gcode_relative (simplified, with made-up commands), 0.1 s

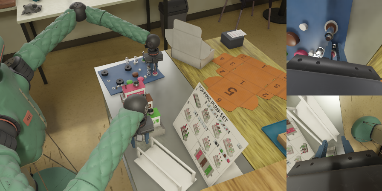R 639 -280 202, 0 0 -100, -99 -17 0, 46. L 824 420 21, 0 -1 -100, 100 8 0, 16. Camera 597 -959 1082, 8 73 -68, 99 -16 -6

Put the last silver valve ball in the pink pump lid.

T2 G91 G1 X0.0 Y0.0 Z0.0 A0.0 B0.0 C0.0 S11.8
